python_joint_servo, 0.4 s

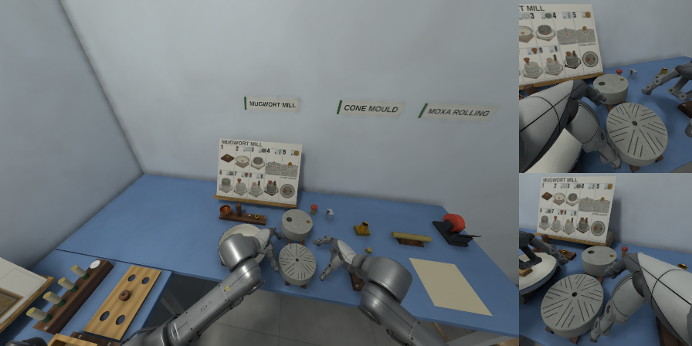R joints 6 44 -40 130 17 -54 71, 497 -147 96, 3 53 -85, 100 0 3, 104, tips 9 -10 133, 26 112 135, 7 113 135, -11 43 71. L joints 8 15 -42 124 3 -71 62, 498 -2 102, 3 -53 -85, -100 0 -3, 104, tips 9 10 133, 26 -112 135, 7 -113 136, -11 -44 71. Torso joints 781. Base. Camera 139 13 716, 80 13 -59, 16 -99 0
right.servo_j([0.097, 0.775, -0.690, 2.262, 0.302, -0.946, 1.241])
right.gripper.move(0.104)
right.move_thumb(0.009, -0.010, 0.133)
right.move_index(0.026, 0.112, 0.135)
right.move_middle(0.007, 0.113, 0.135)
right.move_ring(-0.011, 0.043, 0.071)
left.servo_j([0.131, 0.258, -0.741, 2.166, 0.052, -1.247, 1.089])
left.gripper.move(0.104)
left.move_thumb(0.009, 0.010, 0.133)
left.move_index(0.026, -0.112, 0.135)
left.move_middle(0.007, -0.113, 0.136)
left.move_ring(-0.011, -0.044, 0.071)
torso.move(0.781)
base.move(0.000, 0.000, 0.000)

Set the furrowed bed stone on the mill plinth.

right.move_ring(-0.012, 0.043, 0.072)
left.servo_j([0.126, 0.260, -0.741, 2.155, 0.052, -1.232, 1.086])
left.move_thumb(0.009, 0.011, 0.133)
left.move_middle(0.007, -0.113, 0.135)
